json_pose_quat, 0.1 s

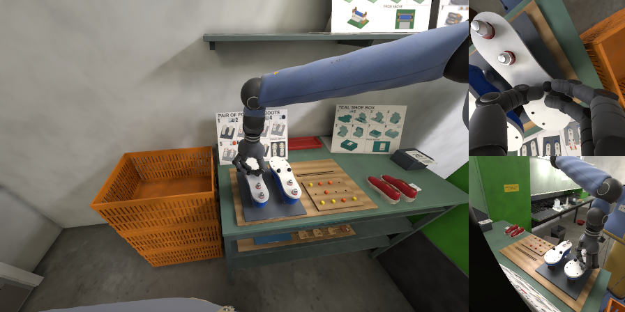R 625 152 130, 0 0 -100, 13 99 0, 5, tips 0 -16 159, 15 16 161, -15 7 158. Base. Camera 136 29 638, 72 29 -64, 37 -93 0
{"arm": {"position": [0.625, 0.152, 0.130], "rotation": [0.002, -0.067, -0.998, -0.001], "gripper": 0.005, "thumb": [0.000, -0.016, 0.159], "index": [0.015, 0.016, 0.161], "middle": [-0.015, 0.007, 0.158]}, "base": [0.000, 0.000, 0.000]}

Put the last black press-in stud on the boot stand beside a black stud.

{"arm": {"position": [0.625, 0.151, 0.130], "gripper": 0.000, "thumb": [0.000, -0.012, 0.156], "index": [0.015, 0.009, 0.158]}}
